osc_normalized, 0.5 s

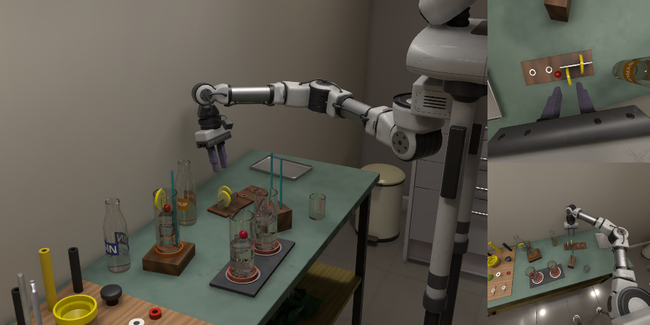R 800 66 972, -24 4 -97, 13 99 1, 28. Base. Camera -78 1536 1701, 44 -81 -39, -88 -47 -1

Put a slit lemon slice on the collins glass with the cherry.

[-0.076, -0.004, -0.320, 0.000, 0.000, 0.000, 0.48, 0.000, 0.000, 0.000]
